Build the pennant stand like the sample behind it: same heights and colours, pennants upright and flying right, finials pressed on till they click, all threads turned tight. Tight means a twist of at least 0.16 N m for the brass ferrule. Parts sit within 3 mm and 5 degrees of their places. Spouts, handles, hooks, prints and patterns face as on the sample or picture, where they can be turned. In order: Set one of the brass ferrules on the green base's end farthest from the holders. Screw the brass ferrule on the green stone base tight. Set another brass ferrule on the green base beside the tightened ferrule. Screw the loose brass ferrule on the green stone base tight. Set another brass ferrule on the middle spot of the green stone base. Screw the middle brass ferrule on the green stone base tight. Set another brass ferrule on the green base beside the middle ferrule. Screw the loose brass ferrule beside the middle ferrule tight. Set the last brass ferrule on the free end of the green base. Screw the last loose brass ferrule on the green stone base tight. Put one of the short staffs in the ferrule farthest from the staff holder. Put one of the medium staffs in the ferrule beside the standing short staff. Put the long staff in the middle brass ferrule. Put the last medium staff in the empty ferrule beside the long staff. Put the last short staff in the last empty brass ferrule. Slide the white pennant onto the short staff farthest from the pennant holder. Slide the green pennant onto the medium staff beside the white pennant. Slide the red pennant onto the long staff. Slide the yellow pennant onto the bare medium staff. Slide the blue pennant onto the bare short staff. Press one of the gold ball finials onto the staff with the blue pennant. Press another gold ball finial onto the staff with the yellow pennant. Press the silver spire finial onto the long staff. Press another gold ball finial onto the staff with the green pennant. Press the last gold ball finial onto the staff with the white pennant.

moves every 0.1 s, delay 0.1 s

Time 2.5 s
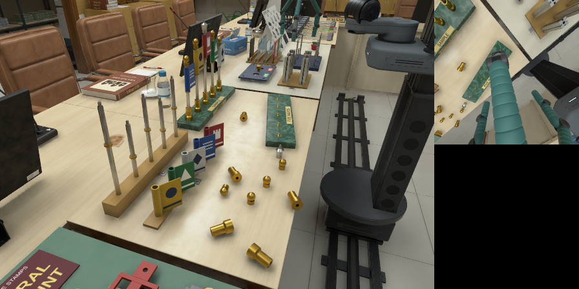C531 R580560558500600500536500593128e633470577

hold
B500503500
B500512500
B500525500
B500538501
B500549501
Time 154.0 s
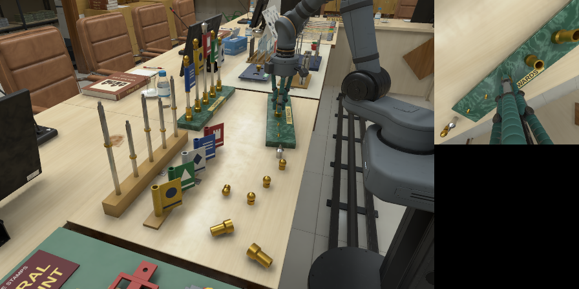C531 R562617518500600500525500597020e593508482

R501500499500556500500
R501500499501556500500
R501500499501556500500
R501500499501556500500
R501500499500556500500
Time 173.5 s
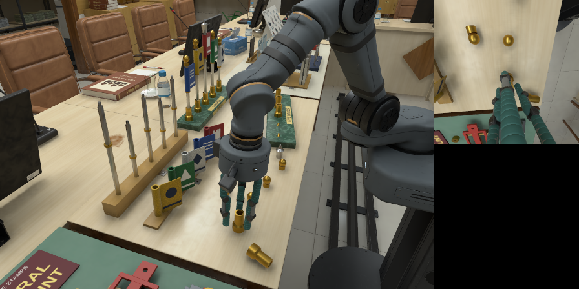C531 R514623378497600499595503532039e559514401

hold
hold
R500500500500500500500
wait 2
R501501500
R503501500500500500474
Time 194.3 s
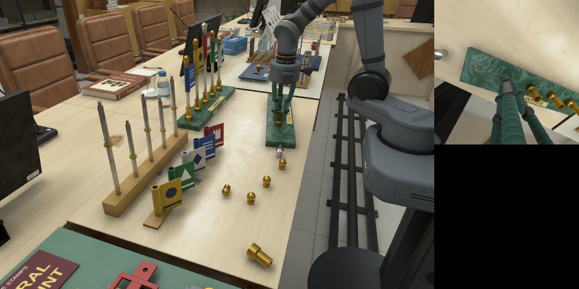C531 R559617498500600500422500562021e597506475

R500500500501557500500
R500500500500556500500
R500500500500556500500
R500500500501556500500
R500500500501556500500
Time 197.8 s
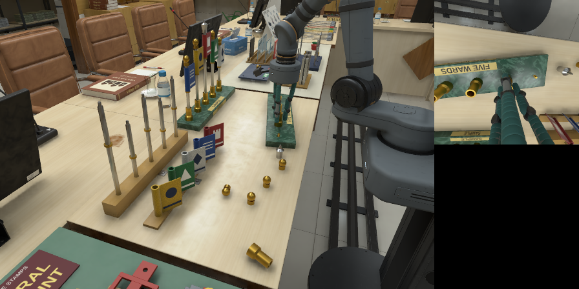C531 R558617498501600500556500417027e587505464

R500500500500444500500
R500500500499444500500
R500500501499444500500
R500500501499444500500
R500500500499444500500
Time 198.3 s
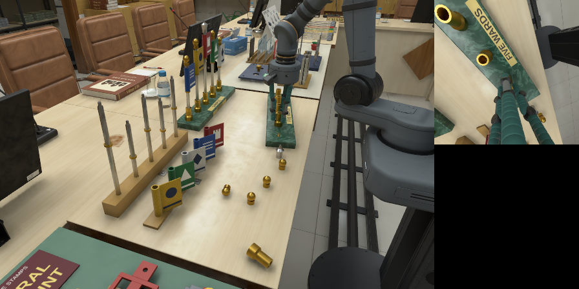C531 R559617498501600500599499516027e590505468

R500500500499444501500
R500500500499444501500
R500500500500444500500
R499500500500444500500
R499500500499444500500
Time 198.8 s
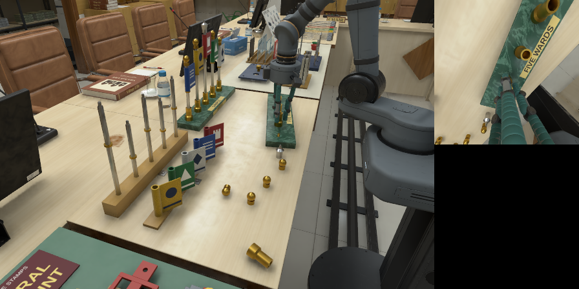C531 R558617498500600501536499593027e594505471

R500500500499445500500
R501500500500445500500
R500500500500444500500
R500500500499444500500
R500500500499444499500
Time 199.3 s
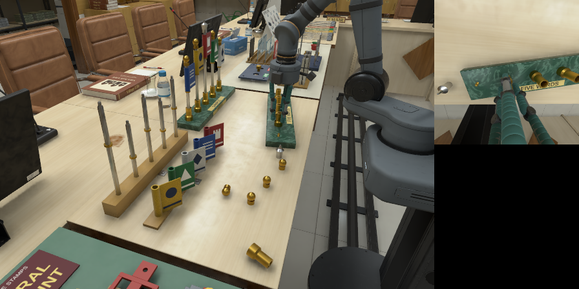C531 R558617498500600500438500578027e596505474

R500500500500444500500
R500500500500444500500
R500500500500446500500
R500500500499453500500
R500500500499464500489
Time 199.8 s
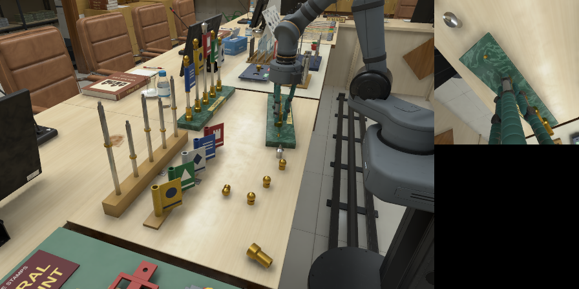C531 R558617498500600500400500492027e598506476

R500500500500482500500
R500500500500500500500
R500500500500517500500
R500500500500530500500
R500500500500542500494
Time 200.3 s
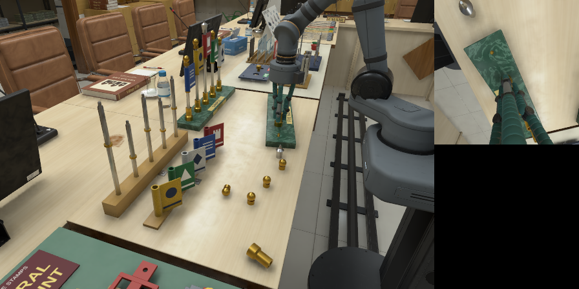C531 R559617498500600500400500499021e598506476

R500500500501551500500
R500500500501555500500
R500500500500556500500
R500500500500557500500
R500500500500557500500
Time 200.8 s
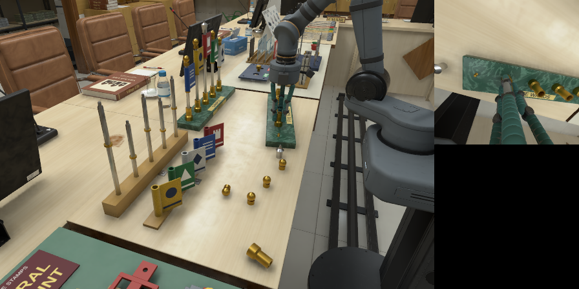C531 R559617498500600500445500583020e596505473

R500500500500556500500
R500500500501556500500
R500500500501556500500
R500500500501556500500
R500500500500556501500e498500497
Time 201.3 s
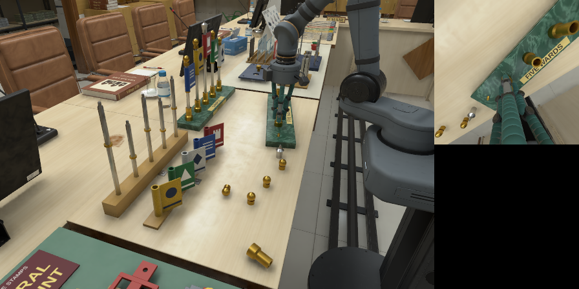C531 R558617498501600500544500590020e593505471

R500500500500556501500
R500500500501556500500
R500500500501556500500
R500500500500556500500
R500500500500556500500
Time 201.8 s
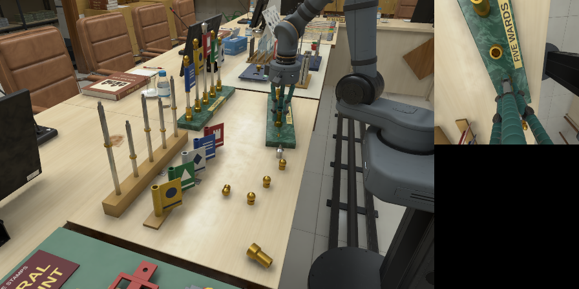C531 R558617498500600500598500518020e591505468

R500500500501556500500
R500500500501556500500
R500500500501556500500
R500500500500556500500
R500500500500556500500
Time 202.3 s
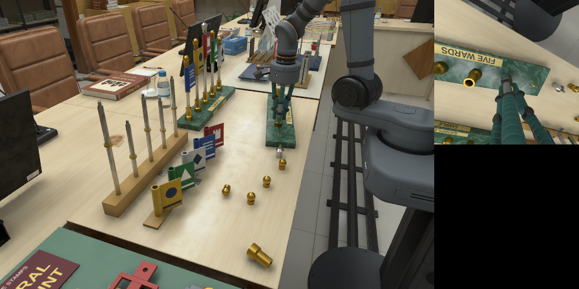C531 R558617498500600500558500418020e587505465

R500500500501556500500
R500500500501556500500
R500500500500555500500
R500500500500547500500
R500500500500536500500
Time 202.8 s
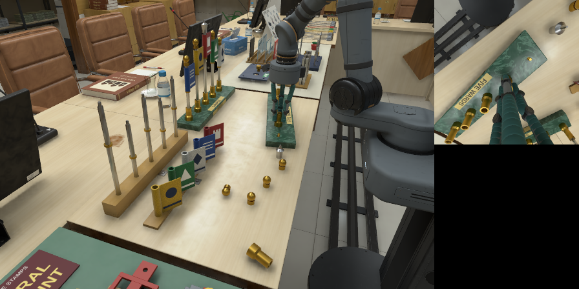C531 R558617498500600500464500407020e584505462

R500500500500520500500
R500500500500507499500
hold
R500500500500500500500
hold
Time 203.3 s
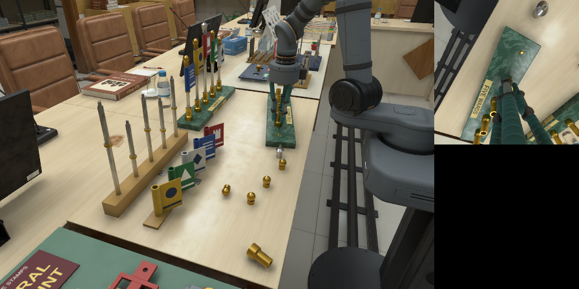C531 R558617498500600500447500415020e584506461

hold
R500500500500497500510
R500500500500493500506
R500500500500483500500
R500500500500472500500
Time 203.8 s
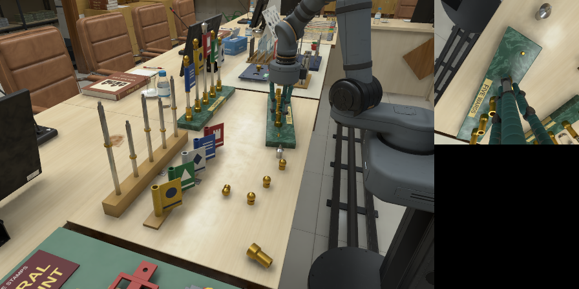C531 R558617498500600500458500409026e584506461

R500500500500459500500e507498505
R500500500500450500500
R501500500499447500500
R500500500499446500500
R500500500499446500500
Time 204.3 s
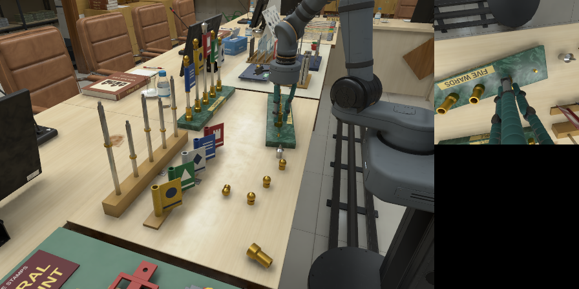C531 R558617498501600500544500410027e587505464

R500500500499446500500
R500500500499446500500
R500500500500446501500
R500500500500446501500
R500499500499446500500
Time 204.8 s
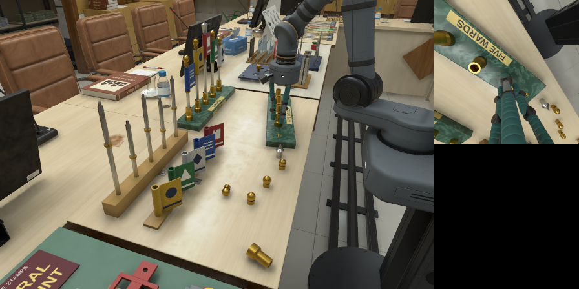C531 R559617498500600501598500479027e589505466

R500500500499446500500
R500500501499446500500
R500500500500446500500
R499500500500446500500
R500500500499446500500
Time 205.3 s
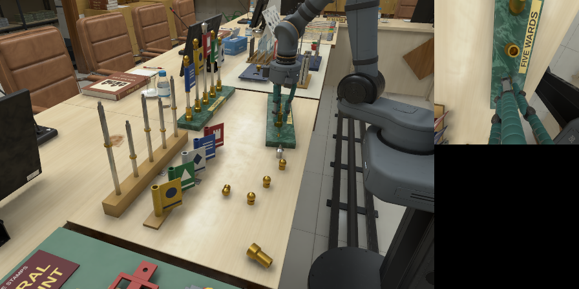C531 R559617498500600501570499571027e592505469

R500500500499446500500
R500500500499446500500
R500500500500446500500
R500500500500446500500
R500500500499446500500
